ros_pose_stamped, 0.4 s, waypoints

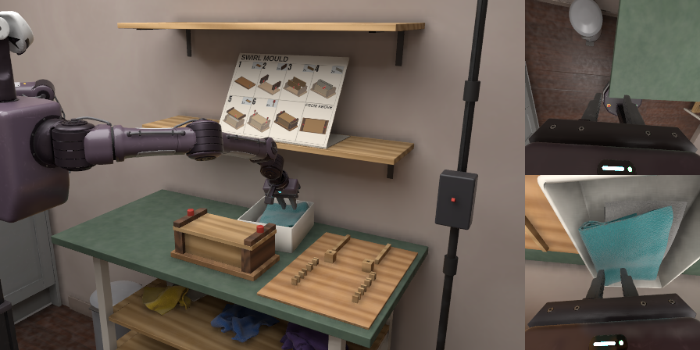R 736 -455 975, 57 -1 -82, -13 99 -10, 28. L 445 300 1069, 1 -14 -99, 0 -99 14, 39. Base. Camera -702 -1145 1588, 84 46 -30, 48 -88 0
right_pose: {position: {x: 0.7363, y: -0.4551, z: 0.9752}, orientation: {x: -0.076, y: 0.951, z: -0.031, w: 0.297}}
right_gripper: {position: 0.0277}
left_pose: {position: {x: 0.4451, y: 0.3004, z: 1.0693}, orientation: {x: 0.998, y: 0.002, z: 0.003, w: 0.069}}
left_gripper: {position: 0.0394}
base: {forward: 0.0000, left: 0.0000, turn_left: 0.000}

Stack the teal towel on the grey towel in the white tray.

right_pose: {position: {x: 0.7361, y: -0.4559, z: 0.9736}, orientation: {x: -0.073, y: 0.952, z: -0.028, w: 0.297}}
right_gripper: {position: 0.0327}
